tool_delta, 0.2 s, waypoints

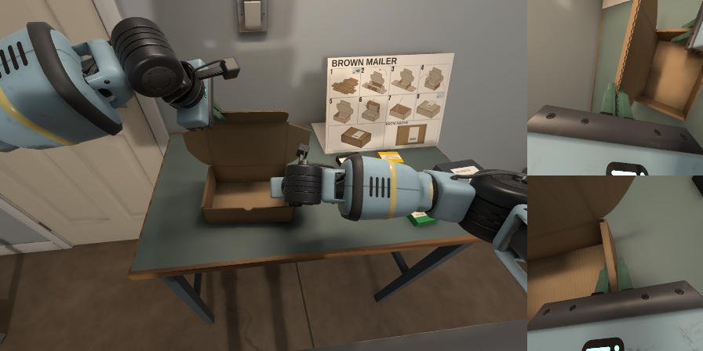R 70 475 391, -2 80 61, 100 0 3, 9. L -98 262 429, 25 76 60, 3 61 -79, 3. Base. Head -6 47. Camera 505, 0 73 68, 100 0 0

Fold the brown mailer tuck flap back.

R495500506500499500491 L496518512553500515497 B500499500
